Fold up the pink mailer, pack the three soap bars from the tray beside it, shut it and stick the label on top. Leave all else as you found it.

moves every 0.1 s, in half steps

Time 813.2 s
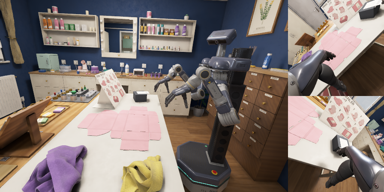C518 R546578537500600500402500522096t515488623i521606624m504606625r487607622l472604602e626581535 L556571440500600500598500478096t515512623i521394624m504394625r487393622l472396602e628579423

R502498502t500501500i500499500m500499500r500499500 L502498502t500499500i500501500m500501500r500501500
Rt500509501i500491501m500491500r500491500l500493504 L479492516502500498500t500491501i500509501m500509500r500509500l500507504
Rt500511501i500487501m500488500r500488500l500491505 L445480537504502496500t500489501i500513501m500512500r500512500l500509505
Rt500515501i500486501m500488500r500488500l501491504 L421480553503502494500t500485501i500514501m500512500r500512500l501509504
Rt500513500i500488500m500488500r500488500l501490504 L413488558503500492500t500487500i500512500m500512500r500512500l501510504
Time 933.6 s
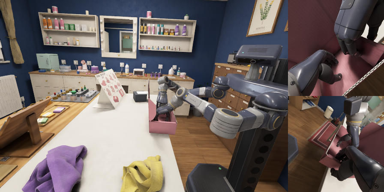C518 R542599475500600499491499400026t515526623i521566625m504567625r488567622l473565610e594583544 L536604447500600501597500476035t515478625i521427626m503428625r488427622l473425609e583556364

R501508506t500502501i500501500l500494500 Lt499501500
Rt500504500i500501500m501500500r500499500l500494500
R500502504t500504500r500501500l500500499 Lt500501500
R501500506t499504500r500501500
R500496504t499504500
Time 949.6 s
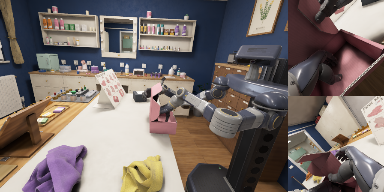C518 R518567467501514401401483497060t516508624i521583625m504583625r487583622l473586609e606605543 L536604447500600500597500476037t515479625i521428625m504427625r488427622l473425609e583556364

Rt499501500i500495500m500495500r500495500l500494500 Lm501501500
hold
Ri500495500r500495500l500494500 Lt500498500
Ri500495500m500496500r500495500l500494500 Lm500501500
Ri500495500m500496500r500494500l500494500
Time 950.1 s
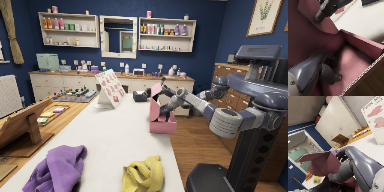C518 R518567467501514401401483497054t516509624i521577625m504578625r487577622l473578609e606605543 L536604447500600500597500476037t516479625i521428625m504427625r488427622l473425609e583556364

Ri500495500m500496500r500494500l500494500
Ri500495500m500496500r500494500l500495500
Ri500495500m500496500r500494500l500495500
Ri500495500m500496500r500494500l500495500 Lt500498499
Ri500495500m500496500r500494500l500495500
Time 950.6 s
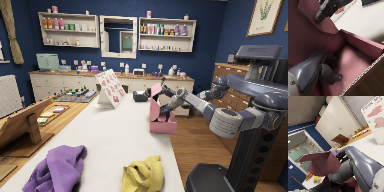C518 R518567467501514401401483497046t515509624i521569625m504571625r487568622l473569609e606605543 L536604447500600500597500476037t515479624i521428625m504427625r488427622l473425609e583556364

Ri500495500m500496500r500494500l500495500
Ri500495500m500496500r500494500l500495500 Lt500497500i501501501
Ri500495500m500496500r500494499l500495500
Ri500495500m500496500r500494499l500495500
Ri500495500m500496500r500494500l500495500 Lt499496500
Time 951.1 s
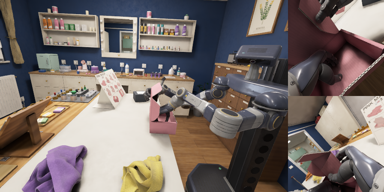C518 R518567467501514401401483497040t515509624i521562625m504566625r487559622l473562609e606605543 L536604447500600501597501477036t516479624i521428626m504428625r488427622l473425609e583556364

Ri500495500m500496500r500495500l500495500
Ri500495500m500496500r500495500l500495500
Ri500499499m500496500r500496500l500495500 Lm500499500
Ri500500499m500496500
Rm500496500 Li499500500
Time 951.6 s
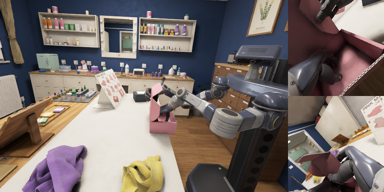C518 R518567467501514401401483497035t515508624i521558625m504559625r487552622l473554609e606605543 L536604447500600501597500477036t516479625i521428626m504428625r488427622l473425609e583556364

Rm500496500 Lt498496500
Ri500501500m500496500
Rm500496500
Rm500495500 Lt499497499
Rt500519499i499496499m500498499r500500499l500501500
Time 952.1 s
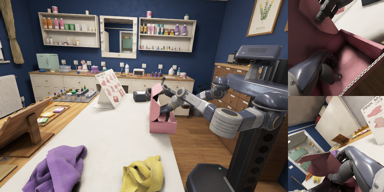C518 R518567467501514401401483497033t515508624i521559625m504554626r487551622l473553609e606605543 L536604447500600501597500476036t515478625i520427626m504427625r488427622l473425609e583556364

Rt502534495i499489496m501496497 Li501501500
Rt503544489i499483493m501492495r501499499
Ri499483492m501489493r501496498 Lt500498500i501500500
Rt502523491i499481493m501485494l500496500 Lt500499500
Rt502523491i499481492l500495500
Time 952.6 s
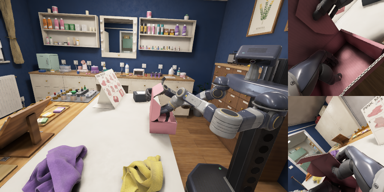C518 R518567467501514401401483497002t516534622i519552623m504550623r488549620l473554609e606605543 L536604447500600501597500477035t515477624i521428625m504427625r488427622l473425609e583556364

Rt502525490i500479491m501484493r500500501 Lm499500500
Rt503528489i499478491m502485493r500499500
Rt503529488m502485492 L506504495498502498500t499500500
L513470489498506498500
L520432480500514498500t500501500
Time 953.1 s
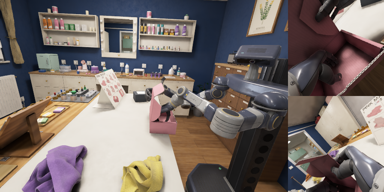C518 R517567467500514401401483497001t516531623i521548625m504546625r488548620l473549609e606605543 L537600446501600500596499473035t514477624i522428625m503427625r488427622l473425609e583555363

L525414468500530500500e526470459
L528424459500544500500t501501500e533482449
L526440455500550500500m501500500
L520456454500554500500
L510468453500556498500
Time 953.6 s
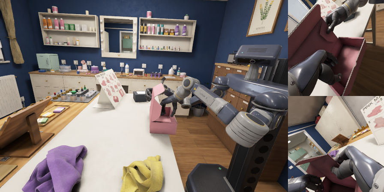C518 R518567467500514401401483497001t516531623i521548625m504547625r488548620l473549609e606605543 L543583436500600499580500440036t515478624i522428625m504427625r488427622l473425609e592554350

L503478449500554496500
L499486448499554492500
L497490448499554490500e502524496
Re498496504 L497492450499554490500e494514505
L496498452499554492500e489510513
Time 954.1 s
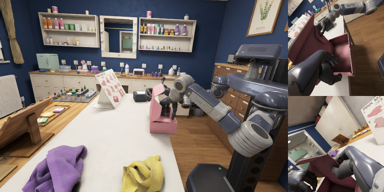C518 R518567467500514401401483497001t516531623i521548625m504547625r488548620l473549609e607604543 L543580420507600498536495407036t515478624i522428625m504427625r488427622l473425609e594561346

L492508457500556496500e484514518
L491518465500548498500e484512518
L496524482500526500500
Rt501530487i498480489r500499500 L499522494498508500500
L502522500
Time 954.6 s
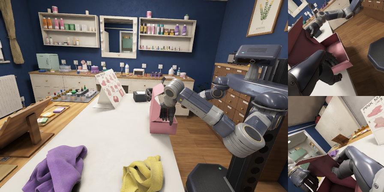C518 R518567467500514401401483497001t516531623i521548625m504546625r488547620l473549609e606605544 L541584414508600495508495400036t515478624i522428625m504427625r488427622l473425609e592564349

L502520500
L502512500
hold
Lm499498502
hold
